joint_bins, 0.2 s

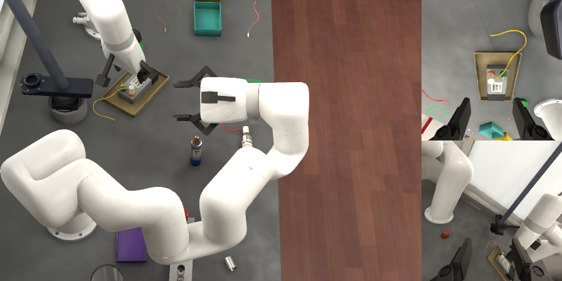R joints 133 -75 -91 105 -3 115 -138, 312 -158 1062, -97 10 -22, -5 81 58, 63. L joints 34 -22 42 151 5 55 -52, 169 49 924, 13 20 -97, -85 52 -1, 66. Camera 339 -1096 2207, 3 59 -81, 100 3 6

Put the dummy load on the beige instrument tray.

128 128 128 128 128 128 128 179 128 129 128 123 127 132 129 191
